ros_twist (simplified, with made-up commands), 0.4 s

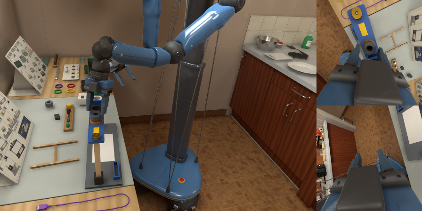R 389 -126 291, 20 76 -62, 53 -61 -58, 51. L 678 -62 297, 26 5 -96, 21 -98 0, 51. Base. Camera 1264 504 813, -76 -39 -52, -50 86 8

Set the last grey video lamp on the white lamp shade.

right_twist: {linear: {x: 0.007, y: -0.226, z: -0.096}, angular: {x: -0.22, y: 0.08, z: -0.42}}
right_gripper: {position: 0.060}
left_twist: {linear: {x: 0.003, y: 0.194, z: 0.073}, angular: {x: 0.01, y: 0.02, z: 0.13}}
left_gripper: {position: 0.051}
cmd_vel: {linear: {x: 0.000, y: 0.000}, angular: {z: 0.000}}
